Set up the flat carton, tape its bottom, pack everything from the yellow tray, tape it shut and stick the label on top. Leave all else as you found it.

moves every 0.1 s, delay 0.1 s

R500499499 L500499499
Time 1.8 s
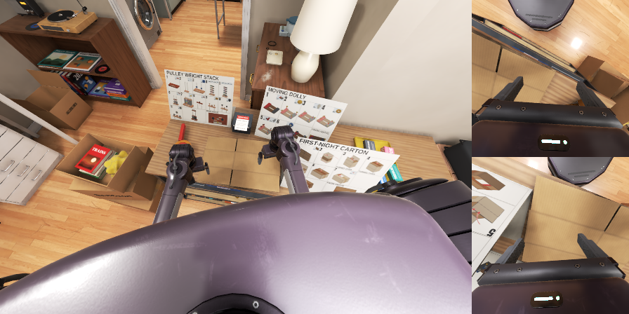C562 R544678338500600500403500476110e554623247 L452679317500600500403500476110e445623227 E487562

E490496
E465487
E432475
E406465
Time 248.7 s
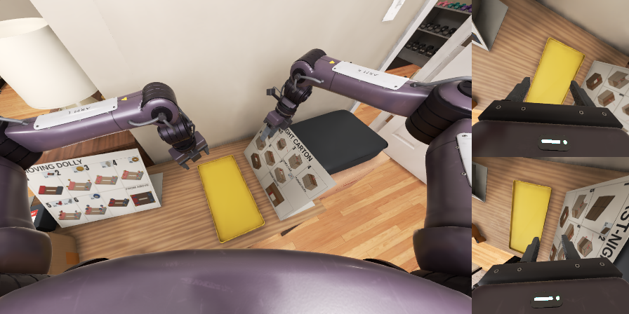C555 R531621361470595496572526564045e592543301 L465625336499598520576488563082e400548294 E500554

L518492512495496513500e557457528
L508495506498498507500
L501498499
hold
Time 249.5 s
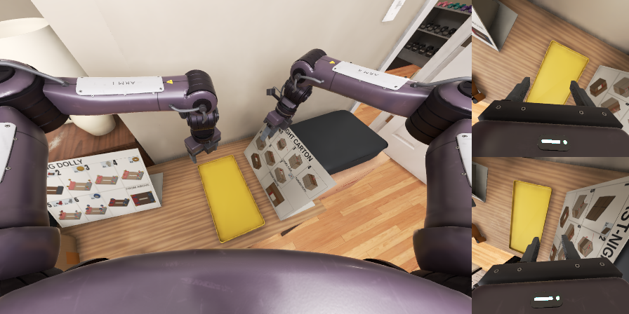C555 R531622361470595496572526564045e591543300 L470623339486598515575500566082e414537301 E500554

L500500499
R499499498
hold
hold
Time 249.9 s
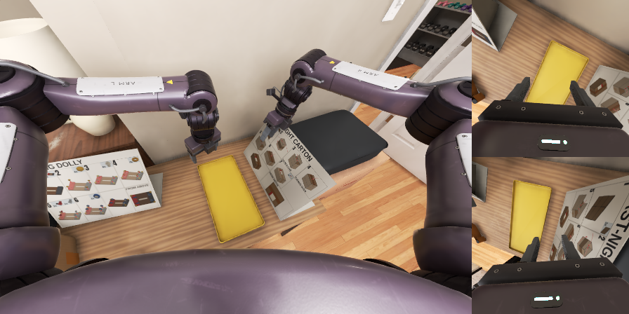C555 R531622361470595496572526564045e591543300 L470623339486598515575500566082e414537301 E500554

hold
B495503500
B487507499
B477512498
B468517498
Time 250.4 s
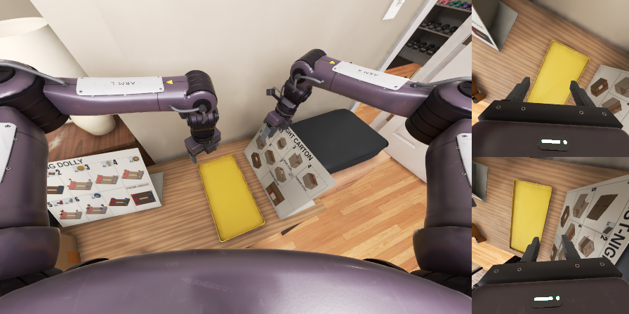C555 R531622360469595496572526564045e590542297 L469623338486598515575501566082e412537297 E500554

B460521497
B454524497
B449527496
B445529496
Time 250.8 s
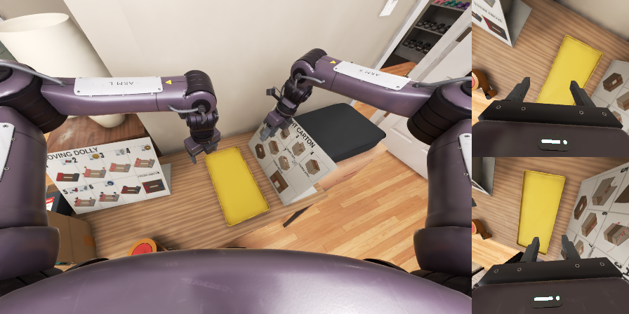C555 R531621360470595496572526564045e590543297 L469623338486598516575500566082e412537298 E500554

B442530496
B442530496
B443530496
B445529496
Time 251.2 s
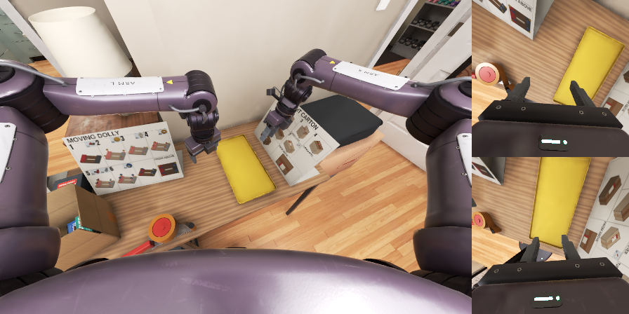C555 R531621361470595496572526564045e590543297 L470623339486598515575500566082e413537298 E500554

B449527496
B455524497
B462521497
B469517498
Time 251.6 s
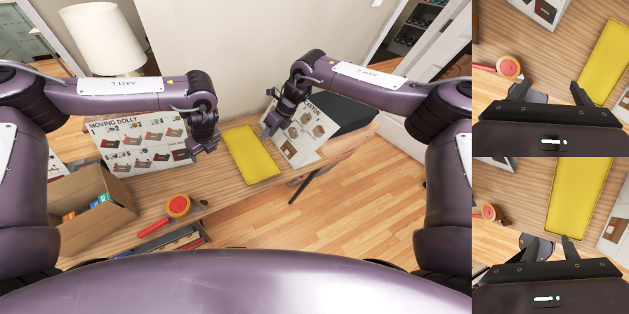C554 R531621361470595496572525564045e590543300 L470623340486598516575500566082e414537300 E500554

B477512498
B487506499
B495503499
B499504500
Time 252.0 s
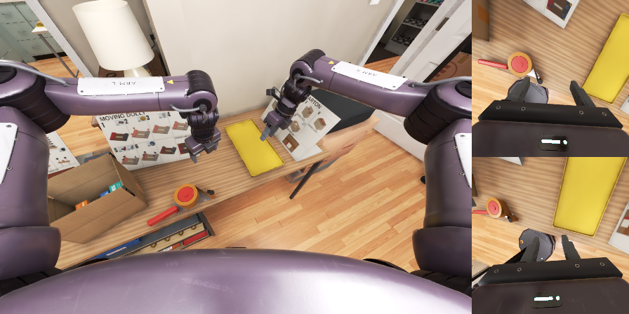C554 R531621362470595496573525564045e591543302 L470623340487598516575500566082e415537302 E500554

B498509499
B496516498
B494523498
B492529498
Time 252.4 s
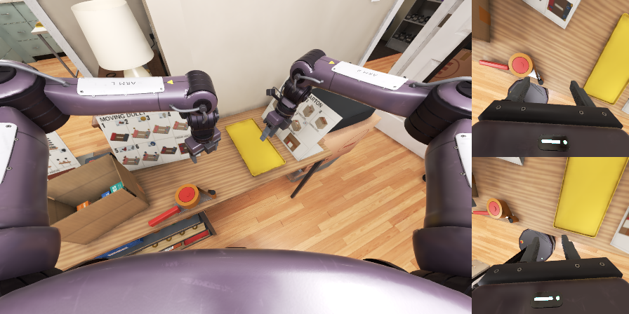C555 R530622360469595496572526564045e588543299 L469623338486598515575501566082e411537299 E500554

B490534497
B489539496
B488543496
B487548495
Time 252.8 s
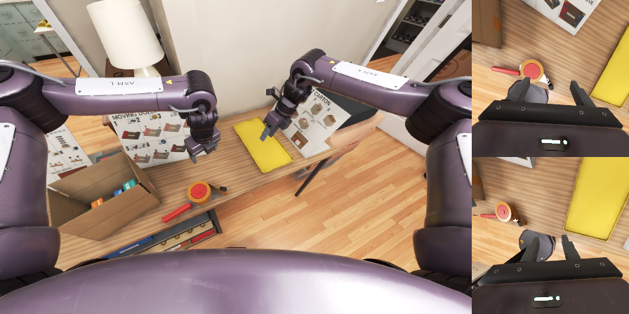C555 R531621361470595496572526564045e588543300 L469623339486598515575500566082e411537300 E500554

B486552495
B485556495
B484559494
B484562494
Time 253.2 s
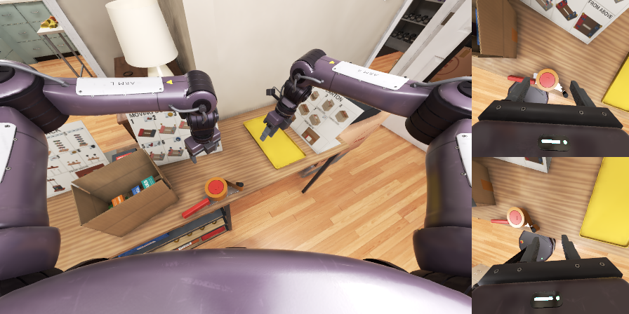C555 R531622361469595496572526564045e588543299 L469623339486598515575500566082e410537300 E500554

B483564494
B483565494
B482566493
B482567493
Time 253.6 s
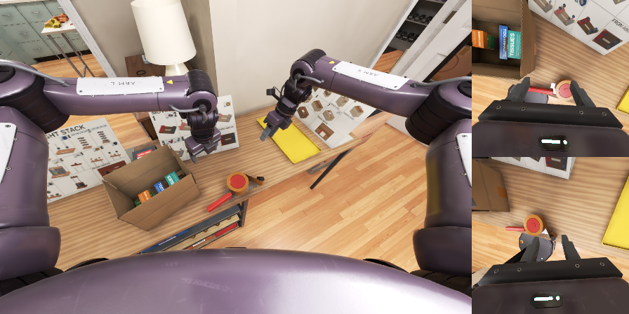C555 R531622361470595496572526564045e588543299 L470623339486598515575500566082e411537300 E500554

B482567493
B482566494
B483564494
B483563494
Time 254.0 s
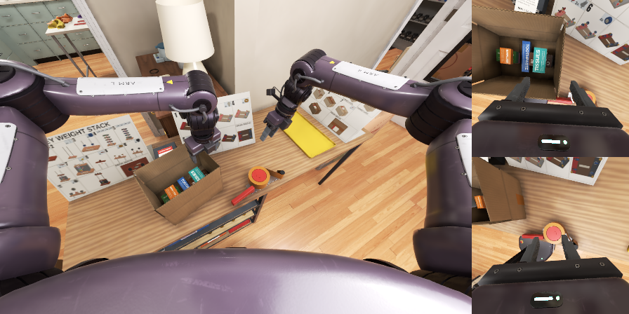C555 R531621361470595496572526564045e588543299 L470623339486598515575500566082e411537300 E500554

B484560494
B485557495
B486553495
B486549495
